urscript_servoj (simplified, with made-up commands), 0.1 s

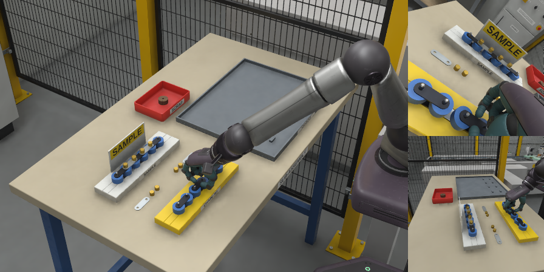R joints -59 38 -26 97 -29 24 73, 527 302 36, 0 0 -100, 99 -10 0, 6, tips 18 32 106, 18 61 107, 6 45 63, -10 42 56, -22 41 51. Torso joints 644. Camera -27 1287 1125, 37 -68 -63, -88 -48 0
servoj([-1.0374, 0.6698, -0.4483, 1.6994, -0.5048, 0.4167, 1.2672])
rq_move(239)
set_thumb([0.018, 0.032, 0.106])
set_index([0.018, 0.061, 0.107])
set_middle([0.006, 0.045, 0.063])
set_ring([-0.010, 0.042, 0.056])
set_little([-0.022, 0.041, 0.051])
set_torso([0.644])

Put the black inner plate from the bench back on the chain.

rq_move(237)
set_thumb([0.018, 0.031, 0.106])
set_middle([0.006, 0.044, 0.063])
set_little([-0.021, 0.041, 0.052])
